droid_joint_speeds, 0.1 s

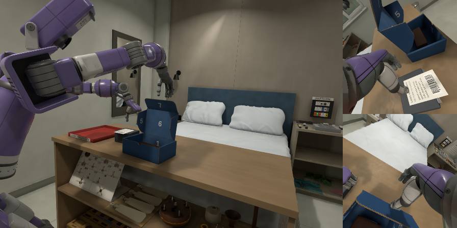R joints 138 11 -108 47 103 -67 24, 688 -62 1128, -12 -2 -99, 97 19 -12, 68, tips 15 5 125, 21 88 125, 4 88 125, -12 89 122. L joints 105 34 -78 69 96 -66 -34, 613 131 941, -5 11 -99, -43 89 12, 63, tips 15 -7 124, 21 -85 125, 4 -86 125, -13 -86 122. Torso joints 427. Base. Camera -109 -898 1192, 72 68 -15, 69 -72 6

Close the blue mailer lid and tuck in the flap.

[0.00, -0.01, 0.00, -0.02, 0.00, 0.00, -0.01, 0.29, 0.000, 0.000, 0.000, 0.000, 0.000, 0.000, 0.000, 0.000, 0.000, 0.000, 0.000, 0.000, 0.00, 0.00, 0.00, -0.01, 0.00, 0.00, -0.01, 0.34, 0.000, 0.000, 0.000, 0.000, 0.000, 0.000, 0.000, 0.000, 0.000, 0.000, 0.000, 0.000, 0.000, 0.000, 0.000, 0.00]
